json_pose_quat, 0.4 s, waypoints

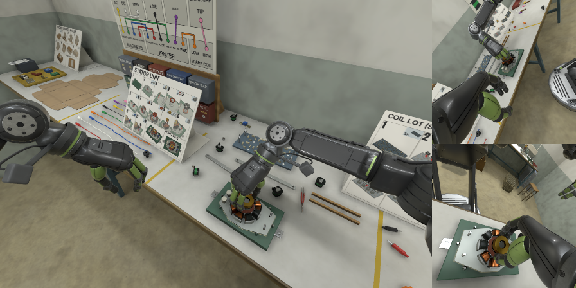R 434 -50 877, 1 0 -100, -64 77 -1, 40, tips 15 15 124, 24 70 125, 6 71 126, -10 40 66, -21 39 60. L 359 250 1006, -1 1 -100, -36 93 1, 33, tips 15 -23 124, 24 -70 125, 6 -71 125, -10 -40 66, -22 -39 59. Base. Head 6 41. Camera 106 9 1382, 75 7 -66, 10 -100 0
{"right": {"position": [0.434, -0.050, 0.877], "rotation": [0.006, -0.341, 0.940, -0.001], "gripper": 0.040, "thumb": [0.015, 0.015, 0.124], "index": [0.024, 0.070, 0.125], "middle": [0.006, 0.071, 0.126], "ring": [-0.010, 0.040, 0.066], "little": [-0.021, 0.039, 0.060]}, "left": {"position": [0.359, 0.250, 1.006], "rotation": [0.002, 0.181, -0.983, -0.004], "gripper": 0.033, "thumb": [0.015, -0.023, 0.124], "index": [0.024, -0.070, 0.125], "middle": [0.006, -0.071, 0.125], "ring": [-0.010, -0.040, 0.066], "little": [-0.022, -0.039, 0.059]}, "base": [0.000, 0.000, 0.000], "head": [0.098, 0.719]}

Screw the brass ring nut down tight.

{"right": {"position": [0.436, -0.049, 0.878], "rotation": [0.004, 0.036, 0.999, 0.001], "gripper": 0.022, "thumb": [0.016, 0.034, 0.121], "index": [0.023, 0.063, 0.124], "middle": [0.005, 0.062, 0.123], "ring": [-0.010, 0.040, 0.063], "little": [-0.021, 0.039, 0.057]}, "left": {"position": [0.360, 0.250, 1.005], "thumb": [0.015, -0.022, 0.124], "ring": [-0.010, -0.040, 0.065], "little": [-0.021, -0.039, 0.058]}, "head": [0.101, 0.718]}
